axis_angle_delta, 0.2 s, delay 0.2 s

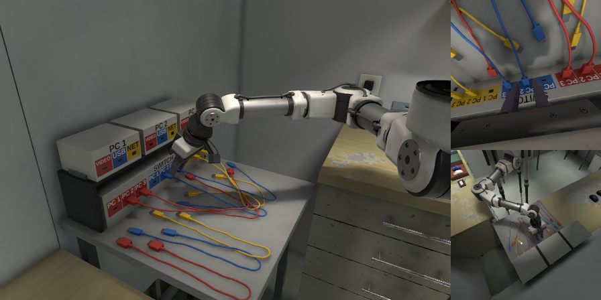R 830 1 84, 49 9 -87, -19 98 0, 27. Base. Camera 250 507 502, 56 -71 -43, -77 -63 3

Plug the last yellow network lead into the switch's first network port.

position: -5.7 5.5 1.1; rotation: 0.08 0.99 0.14 0.2; gripper: 0.0
base: 0.0 0.0 0.0
